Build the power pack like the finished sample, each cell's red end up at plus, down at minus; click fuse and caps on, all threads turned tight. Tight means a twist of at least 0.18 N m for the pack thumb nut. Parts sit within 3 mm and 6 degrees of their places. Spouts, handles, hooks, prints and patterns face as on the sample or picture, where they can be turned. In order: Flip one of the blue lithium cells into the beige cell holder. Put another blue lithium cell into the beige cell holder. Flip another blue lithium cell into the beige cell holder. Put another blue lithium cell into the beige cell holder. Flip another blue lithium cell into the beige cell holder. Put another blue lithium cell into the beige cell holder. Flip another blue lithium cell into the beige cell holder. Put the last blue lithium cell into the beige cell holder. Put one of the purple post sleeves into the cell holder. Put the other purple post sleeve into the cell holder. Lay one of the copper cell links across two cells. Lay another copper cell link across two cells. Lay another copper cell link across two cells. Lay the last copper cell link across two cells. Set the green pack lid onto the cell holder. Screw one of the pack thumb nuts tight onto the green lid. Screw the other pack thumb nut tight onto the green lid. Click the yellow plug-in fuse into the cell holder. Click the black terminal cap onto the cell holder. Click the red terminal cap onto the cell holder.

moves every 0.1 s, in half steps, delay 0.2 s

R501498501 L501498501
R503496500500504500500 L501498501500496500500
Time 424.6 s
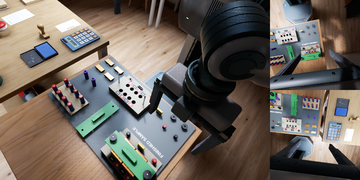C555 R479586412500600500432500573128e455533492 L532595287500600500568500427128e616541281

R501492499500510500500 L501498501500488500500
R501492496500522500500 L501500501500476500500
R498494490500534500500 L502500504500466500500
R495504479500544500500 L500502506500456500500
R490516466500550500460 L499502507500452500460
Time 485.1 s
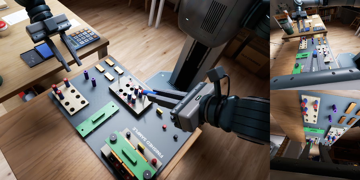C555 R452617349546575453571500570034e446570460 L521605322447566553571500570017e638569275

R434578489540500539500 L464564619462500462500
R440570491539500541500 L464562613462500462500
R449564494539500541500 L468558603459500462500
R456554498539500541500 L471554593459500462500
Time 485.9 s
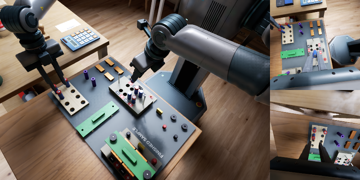C555 R434639346510599491571500571034e453563433 L511625354483597518571499570017e585549290

R496518502 L499520518475500477500
R499514501 L502520510
L500516506
R503502500 L502512504
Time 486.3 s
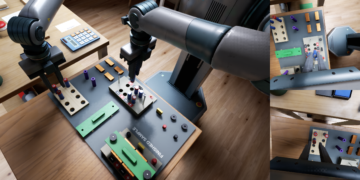C555 R432642347500600500571500571034e455563428 L510629359499600502571499570017e570544301

hold
L501502501
hold
hold
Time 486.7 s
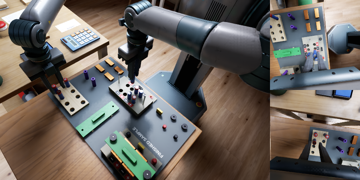C555 R432643346500600500571500571034e455563428 L510632359501600500571500570017e569545302

L503500500
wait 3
R501508499 L503510500
R498518496 L503524500
R500534494 L503540500
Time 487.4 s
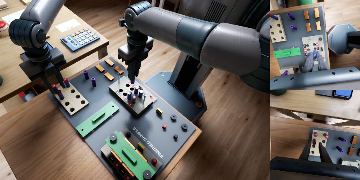C555 R432643346500600500571500571034e455563428 L510632359500600500571500570017e569546302

R500542497 L503550500
R503540500 L503554500
R501530501 L503552500
L504542501
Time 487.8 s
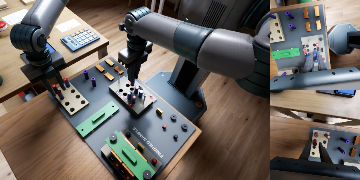C555 R432648346500600500571500571034e455567427 L510638359501600500571499570017e568550302

R503508500 L504530501
L503516500
hold
hold
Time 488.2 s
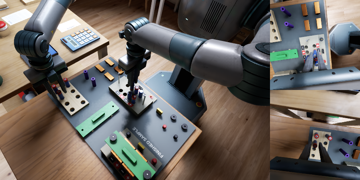C555 R432652346500600500571500571034e455568426 L510645359500600500571499570017e567554301

R501498501500500500466
L501498501
hold
hold
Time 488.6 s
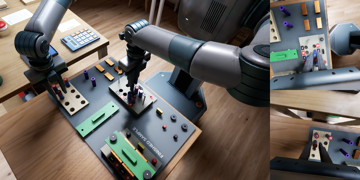C555 R432652346500600500571500571017e455568426 L510645359500600500571500570017e567554301

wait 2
L503504500
L503510500
L503518500
L501520501
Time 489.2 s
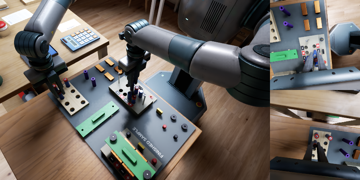C555 R432652346500600500571500571017e456568426 L510646359500600500571500570017e567555301

L501520501
L501516501
hold
L501504501500500500510
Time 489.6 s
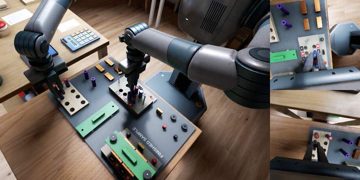C555 R432652346500600500571500571017e455568426 L510649359501600500571499570017e566557301

hold
R503494503
R503476503 L503498500
R507456501 L503494500
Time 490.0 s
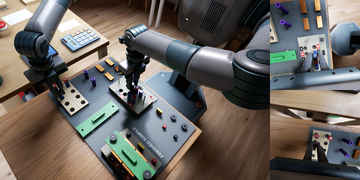C555 R432652346500600500571500571017e455568426 L510650359501600500571499570027e566557301

R523442502 L503478500503500503500e510486495
R548440504 L500460500506500508500
R581444506 L498440496516500518500
R614448509e497456521 L499426486525500526507
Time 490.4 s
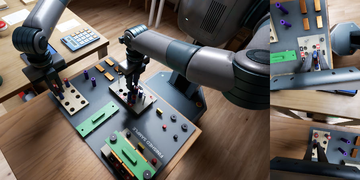C555 R433646346500600500571500571017e455564428 L510649359500600501571499570027e567555301

R635452513e498454520 L500418465533500533500
R648456514e502456510 L502410445537500537500
R653460513e506460503 L505408421538500538500
R655464515 L507404401538500538500
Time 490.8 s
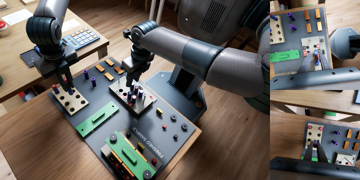C555 R449638347499600500571501571017e454557432 L509638357487598513571500570034e583554290

R656466513 L509404386537500537500
R656466513 L510404379535498535500
R656468513 L512408378535498535500
R649474515 L510410379537498537500
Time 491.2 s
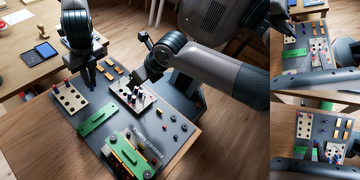C555 R472633349499600500571501571017e456551431 L510624342469589533571500570034e609560279

R632482513 L509418389537500537500
R609494511 L509428405536500538500
R574504508e514492472 L505444429533500535500
R543512507 L502458453528500531500
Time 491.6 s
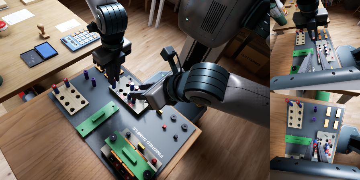C555 R494629351499600500571501571017e459547426 L511610324453574549571499570034e628569275

R519512506 L500472473522500523500
R507508504 L498482487515500516500
R503504503
hold
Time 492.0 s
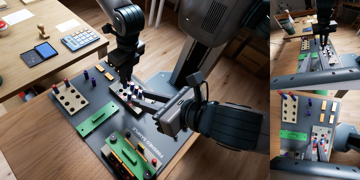C555 R502631351500600500571500571017e460547423 L512604315443557558571500570034e635577275

hold
hold
hold
hold
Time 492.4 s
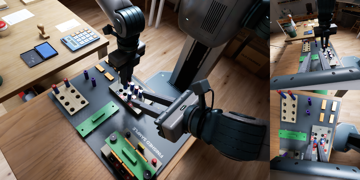C555 R502632351500600500571500571017e460547423 L512603315441554560571500570034e636578275

hold
R499500504 L500498506
hold
hold
L499498504
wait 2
R502510504
R502524504499500501500
R502540504
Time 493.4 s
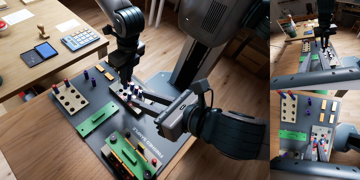C555 R502632351500600500571500571017e460547423 L512603315441554560571500570034e636578275

R502550504
R500554503
R500552503
R500542503
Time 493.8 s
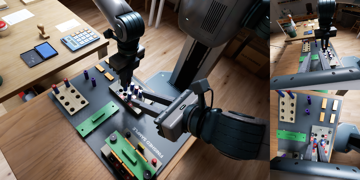C555 R502638352499600500571500571017e460551422 L512603315441554560571500570034e636578275

R500530503
R500518503
hold
hold
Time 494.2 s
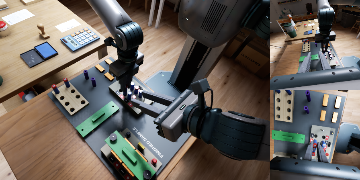C555 R502645352499600500571501571017e459555422 L512603315441554560571500570034e636578275

hold
hold
R500504503
R500510503
R500516503
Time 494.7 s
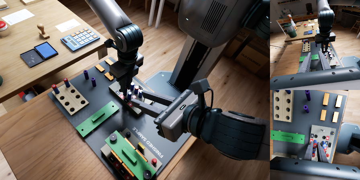C555 R502646352499600500571501571017e459555422 L512603315441554560571500570034e636578275

R500520503
R500518503
R499516501
hold
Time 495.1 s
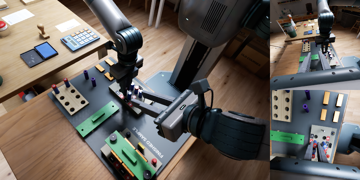C555 R502649352499600500571501571017e459557421 L512603315441554560571500570034e636578275

R500504503500502500510
hold
hold
hold
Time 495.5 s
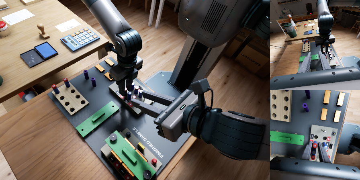C555 R502650352499600500571501570027e459558421 L512603315441554560571500570034e636578275

R500496503
R500478503
R496458502
R482438505e498462517
R462428509500498500507
R428434516
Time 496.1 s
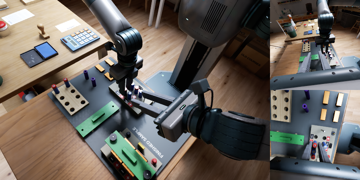C555 R502647352499600500571500570027e459556422 L512603315441554560571500570034e636578275

R399450521
R372468527
R360482529
R355492530
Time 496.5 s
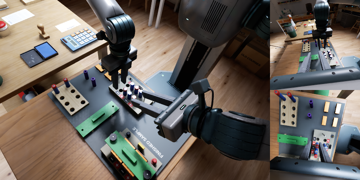C555 R491637354499600500571500571034e456551431 L512603315441554560571500570034e636578275

R355498530
R353504530e481518553
R353508530e485518543
R353510530e487522535
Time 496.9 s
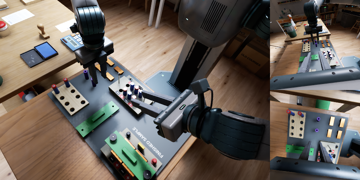C555 R469636358500600500571500571034e452554441 L512603315441554560571500570034e636578275

R358514530e490524526
R375518527
R399524521
R433526514
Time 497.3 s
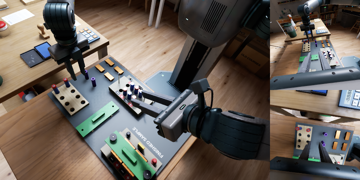C555 R446638362500600500571500571034e450557446 L511603315441554560571500570034e636578275

R462524509
R483516504
R494510503
hold
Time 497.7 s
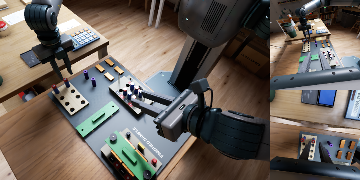C555 R435642364500600500571500571034e449560447 L511603315441554560571500570034e636578275

hold
hold
hold
hold
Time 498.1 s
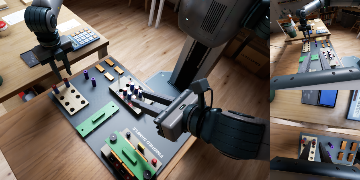C555 R435643364499600500571500571034e449560447 L511603315441554560571500570034e636578275

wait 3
R501504496
R500512492
R500522492
R500528494
R500532497499502499500
R500534500
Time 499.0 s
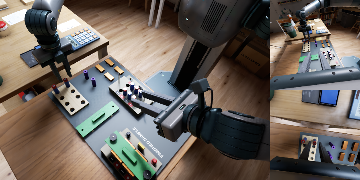C555 R435646363500600500571500571034e449562445 L511603315441554560571500570034e636578275

R501528501
R501520501500500500500
R501510501
hold
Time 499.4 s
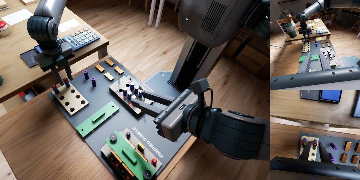C555 R435651362500600500571500570034e449565445 L511603315441554560571500570034e636578275

hold
R500500503500500500466
hold
hold
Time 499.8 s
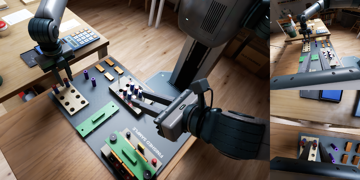C555 R435651362500600500571500570022e449565445 L511603315441554560571500570034e636578275

hold
R501496501
R501480501
R501464501499500499500
R504460498493500493500
R507464498485500486500
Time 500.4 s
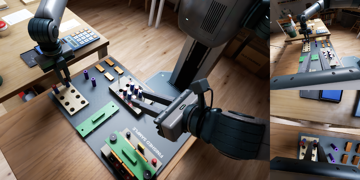C555 R435651362500600500571500570017e449564445 L511603315441554560571500570034e636578275

R514470494476500478500
R519470491470500470500
R529462486465500465500
R537454483462500462500
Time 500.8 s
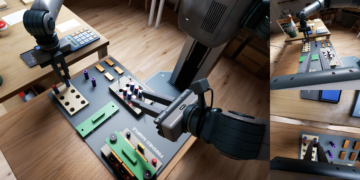C555 R436645362507599492571500570017e448565451 L512603315441554560571500570034e636578275

R546442482462500462500e493522558
R556432481460500463500
R564422477462500462500
R573414474462500462500
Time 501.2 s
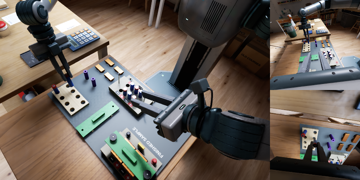C555 R441639359526593474571500570017e447568460 L511603315441554560571500570034e636578275

R577406473462500462500
R584400474460500461500
R585396472460500461500
R588394472460500461500 L501498501501500501500
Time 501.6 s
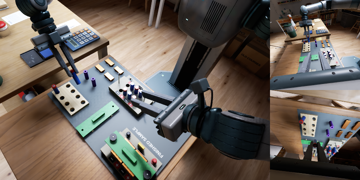C555 R452626355543579456571500570017e446572468 L511603315441554560571500570034e636578275

R587394474462498462500 L500496503506500505500
R584396474462500462500e502536524 L497492506512500511500
R580400473460500461500e502540513 L489482515521500519500
R575408474460500461500 L480468522527498527500
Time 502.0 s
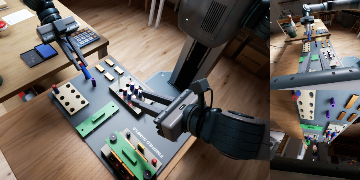C555 R465610350557558442571500570017e446577473 L511603315440553561571500570034e636579275

R570418474460500461500 L468454535531498531500e492558506
R561426478462500462500 L455440546535498535500e479562508
R553438478462500462500 L448434553537500537500
R546448480463500463500 L450436555537500537500
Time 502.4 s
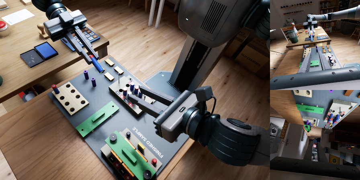C555 R477596346566532432571500570017e447584475 L508599319434536566571500571034e636587276

R537462480469500469500 L458448546533500533500
R530472482476500476500 L469460534528498529500
R526482483484500485500 L477474525519498520500
R522488485 L484486518513498512500
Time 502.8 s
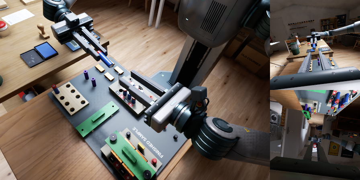C555 R484589343570507429571500570017e449596474 L500590327430511571571500570034e631598278

R518494487 L491492513
L495496509503500503500
R507498495
hold
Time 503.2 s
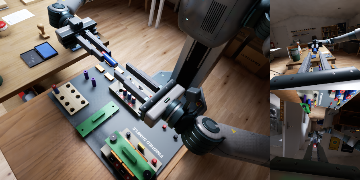C555 R487587340570500429571500570017e449599472 L497587329429501570570500571034e629603280

L500498503
hold
hold
hold
hold
